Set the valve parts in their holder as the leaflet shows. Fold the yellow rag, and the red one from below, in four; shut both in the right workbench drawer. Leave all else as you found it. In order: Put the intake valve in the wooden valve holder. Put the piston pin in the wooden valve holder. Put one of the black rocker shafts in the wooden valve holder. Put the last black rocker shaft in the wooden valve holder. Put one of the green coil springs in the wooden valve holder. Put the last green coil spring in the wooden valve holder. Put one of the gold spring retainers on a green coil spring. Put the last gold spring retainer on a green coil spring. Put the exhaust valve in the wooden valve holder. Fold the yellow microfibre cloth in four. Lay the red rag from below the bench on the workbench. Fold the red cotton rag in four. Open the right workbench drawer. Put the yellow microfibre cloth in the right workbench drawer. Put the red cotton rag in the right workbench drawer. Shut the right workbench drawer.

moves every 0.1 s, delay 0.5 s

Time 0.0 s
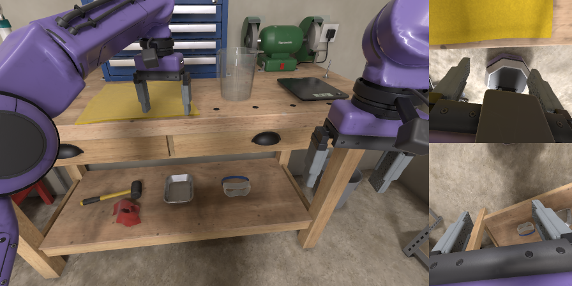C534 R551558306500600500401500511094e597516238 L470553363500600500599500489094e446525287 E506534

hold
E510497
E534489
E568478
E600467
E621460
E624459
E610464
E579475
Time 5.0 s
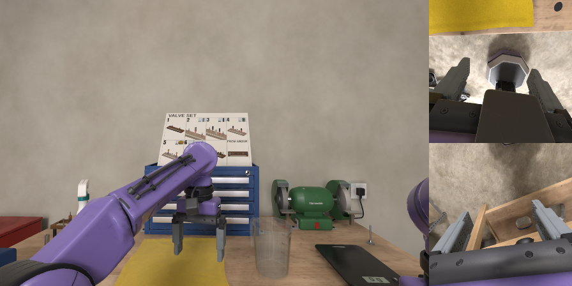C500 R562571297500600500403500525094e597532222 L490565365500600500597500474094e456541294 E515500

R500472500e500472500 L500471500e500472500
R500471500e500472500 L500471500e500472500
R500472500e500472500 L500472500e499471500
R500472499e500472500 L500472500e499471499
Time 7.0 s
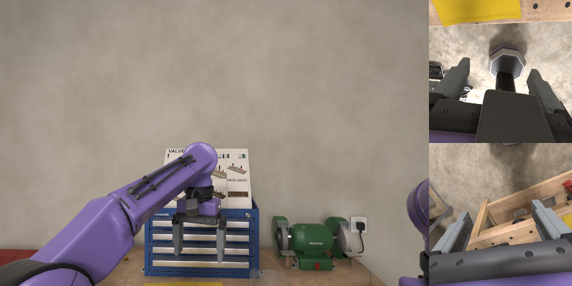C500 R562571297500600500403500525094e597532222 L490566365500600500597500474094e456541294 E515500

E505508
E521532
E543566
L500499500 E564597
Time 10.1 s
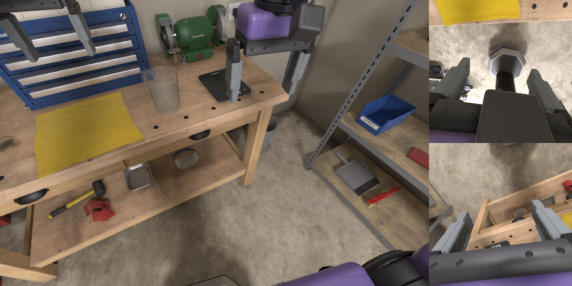C550 R519552323500600500403500475094e587510275 L424547347500600500597500525094e428519267 E486550

L497506497501508502500
L495510494502515503500
L494513493502519504500
L493515492502522504500
L493516492502523504500
L492516492503524504500
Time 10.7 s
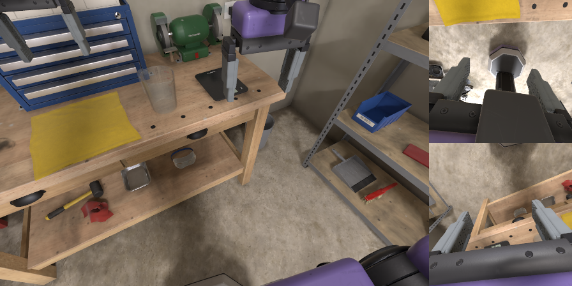C550 R518552323500600500403500474094e586510276 L422547346500600500597500524094e427518266 E485550

L492516492503524505500
L492515492503524505500
L493516492502524505500
L494516492502524505500
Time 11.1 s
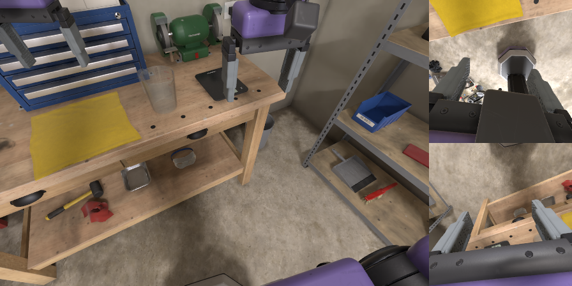C550 R518552323500600500403500474094e586510276 L421551344496600502600504506094e426514261 E485550

L493516492502524505500
L493516492503524505500
L493516492503524504500
L494516492503524504500
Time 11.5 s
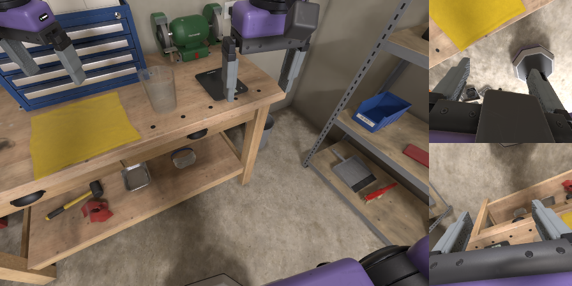C550 R518552323500600500403500474094e587510276 L418557341492599508597510476094e421511253 E485550

L494516492502524505500
L494515492502524505500
L493516492502523505500e476506486
L493516492502523504500
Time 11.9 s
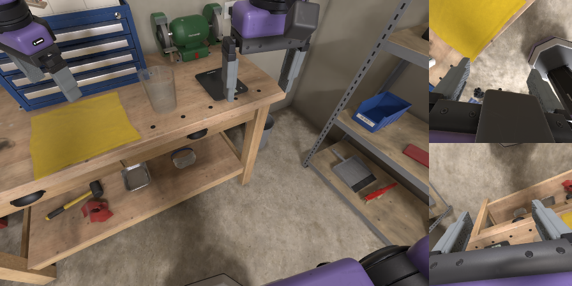C550 R518552323500600500403500474094e586510276 L415562338489599513586516451094e415510247 E485550

L493516493503524504500
L494516493503524505500
L495516493502524505497
L496516492501523507500
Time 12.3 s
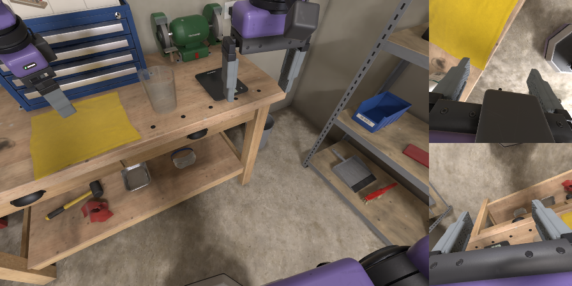C550 R518552323500600500403500474094e586510276 L413567336488598519568522430094e408510242 E485550

L497516492501522508496
L497516492500522510500
L497516493500522511496
L497516493499522511500
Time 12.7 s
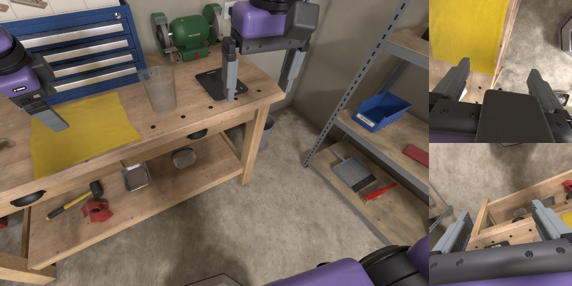C550 R518552323500600500403500474094e587510276 L411572334489596524548526417094e402513238 E485550

L498516493499521511496e488509496
L498516493499521512500
L498516493499521512496
L498516494500521512500
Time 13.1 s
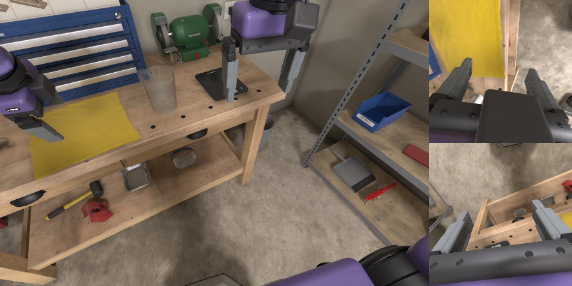C550 R518552323500600500403500474094e587510276 L410578331488595528523531408087e396516235 E485550

L499516494500521511495e485513496
L498515494500521512500e484515495
L498515493499522512496e483516496
L498515493499522512500e481520496
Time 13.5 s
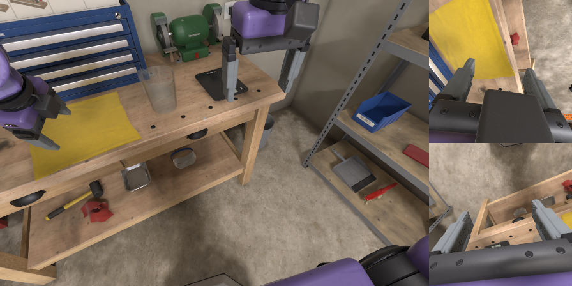C550 R518552323500600500403500474094e587510276 L409583329483593531495531405079e393518233 E485550

L499516494499521511496e480522496
L499516494500521511500e482521495
L498516494500521512496e485518494
L499515494500521512500
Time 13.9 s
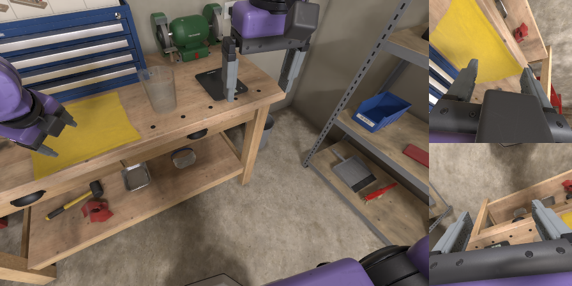C550 R518552323500600500403500474094e586510276 L409588327479591536468528409070e388522232 E485550

L499515494499521512496
L499515494499521511500
L499516494499521511497
L500515494500520510500
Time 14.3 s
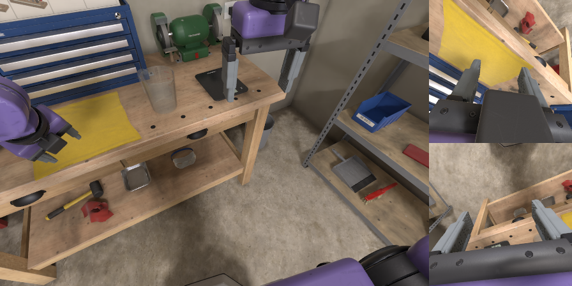C550 R518552323500600500403500474094e587510276 L408594325476588541441520422058e381530230 E485550

L500513494500517509500
L500509496500513507500
L500507497500509506500
L500504499500506503500
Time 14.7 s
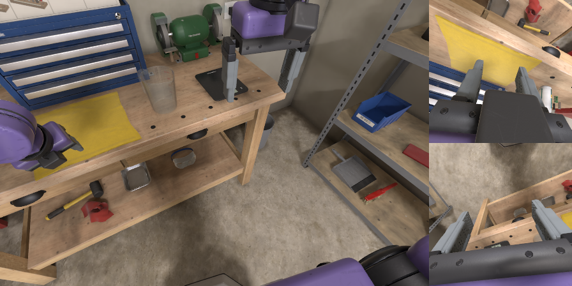C550 R518552323500600500403500474094e586510276 L408599323475585547422511439051e377535227 E485550

hold
hold
hold
hold
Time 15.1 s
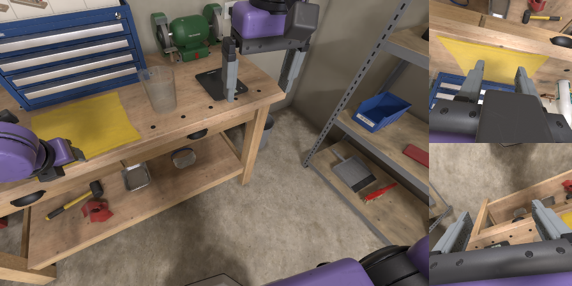C550 R518552323500600500403500474094e587510276 L407603321476582551411502455051e375539225 E485550

E507497
E528491
E560481
E595470
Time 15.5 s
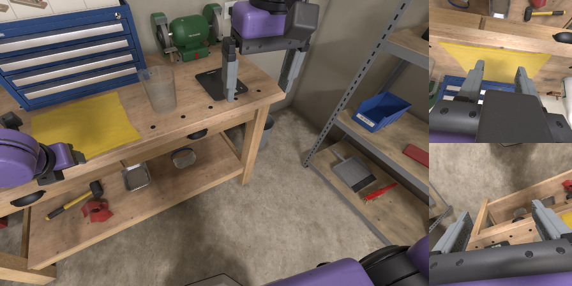C550 R518552323500600500403500474094e587510276 L407604321476582552409500458051e374539225 E485550

E624460
E642454
E648453
E640456
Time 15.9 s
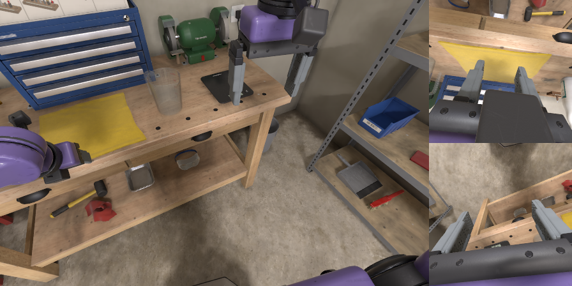C549 R523552321500600500402500479094e589511271 L412604326479582554407501463051e374540231 E488549

E620462
E588472
hold
hold
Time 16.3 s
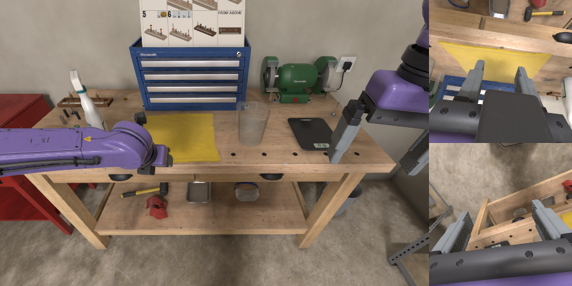C538 R570556291500600500407500537094e597515212 L480608355512582556402501520051e396544298 E522538

hold
hold
hold
hold
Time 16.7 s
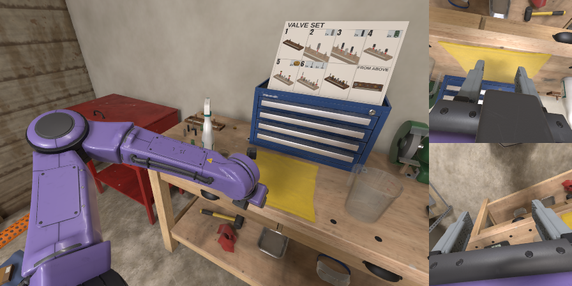C531 R590559255500600500431500572094e582518172 L535611351534582546420501559051e435547333 E546530

hold
E496503
E478518
E447543
E412571
E384594
E370605
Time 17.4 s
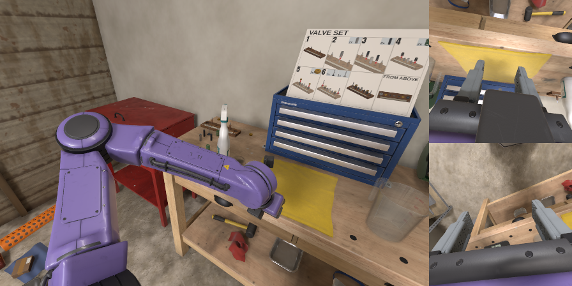C530 R591560252500600500433500574094e580518170 L538612350536582545421501562051e438547335 E548530

E372603
E391588
E425561
hold
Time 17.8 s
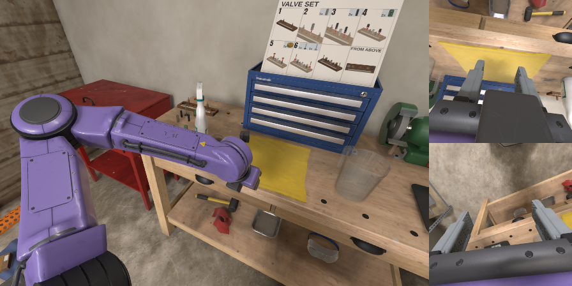C538 R585556268500600500421500562094e588515185 L517608356528582550412501548051e420544324 E538538

hold
hold
hold
hold
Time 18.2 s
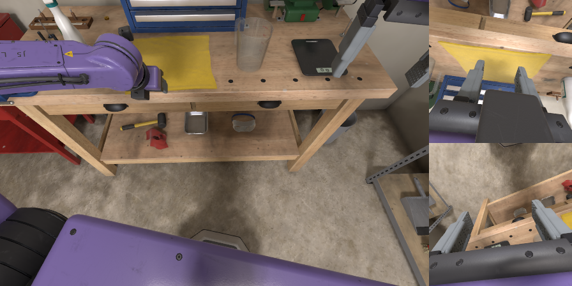C562 R553548312500600500401500514094e597507241 L451600354499582557400501497051e382536278 E508562

hold
hold
E491489
E469464
